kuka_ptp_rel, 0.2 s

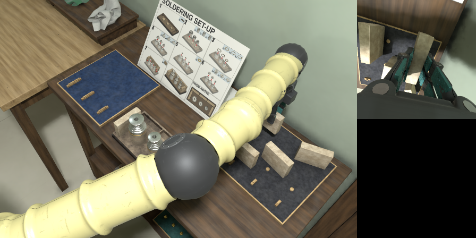R joints 123 37 32 59 -48 -76 -75, 917 -528 131, 0 0 -100, 98 -20 0, 24. Torso joints 505. Camera 199 -687 977, 49 36 -79, 60 -80 0

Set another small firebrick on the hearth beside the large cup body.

PTP_REL {A1 3.24, A2 0.19, A3 -1.09, A4 6.46, A5 -0.40, A6 1.81, A7 4.12}
GRIP(13.2)
